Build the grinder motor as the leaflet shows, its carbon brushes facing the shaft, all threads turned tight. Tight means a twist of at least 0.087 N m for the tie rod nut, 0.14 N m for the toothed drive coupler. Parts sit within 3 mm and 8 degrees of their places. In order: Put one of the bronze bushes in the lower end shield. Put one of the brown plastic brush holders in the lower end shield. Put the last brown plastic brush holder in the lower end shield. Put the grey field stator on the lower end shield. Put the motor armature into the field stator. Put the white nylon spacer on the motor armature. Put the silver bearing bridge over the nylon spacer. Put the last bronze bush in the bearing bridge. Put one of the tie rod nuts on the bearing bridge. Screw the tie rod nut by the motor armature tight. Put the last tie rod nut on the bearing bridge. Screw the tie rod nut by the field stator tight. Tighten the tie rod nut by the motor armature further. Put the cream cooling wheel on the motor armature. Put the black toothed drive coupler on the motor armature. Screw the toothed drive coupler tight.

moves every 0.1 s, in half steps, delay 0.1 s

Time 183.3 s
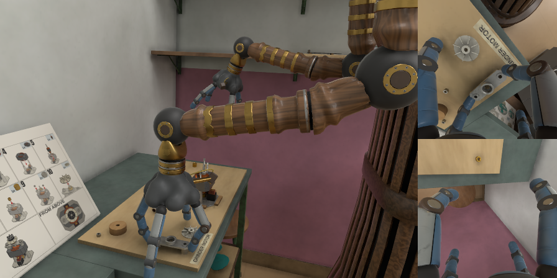C516 R511553570467591527458461582183t500399681i612500678m500601681r385500678e624501499 L482605405499600500597501474086t500553678i619500676m500447679r385500677e578503377

Li497500501
hold
Rt500510499i493500500m500496499r507500500 L502490498
Rt500512500i488500500m500489500r512500500 L502474498500502500500
Rt500510500i489500500m500489500r511500500 L502456502500508500500
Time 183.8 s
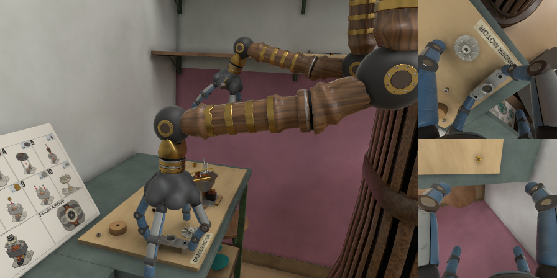C516 R511553570467591527458461582184t500400679i603500679m500603679r397500679e624501499 L482602405499600500596501474086t500553678i616500677m500447679r384500677e579503377

Rt500506500i489500500m500489500r511500500 L503440510500516500500
Rt500505500i489500500m500490500r511500500 L509434521500524498500
Rt500504499i489500499m500490499r511500499 L512436533500532498500
Rt500505500i489500500m500490500r511500500 L513440545500536500500
Rt500507500i488500500m500489500r512500500 L515448551500536500500
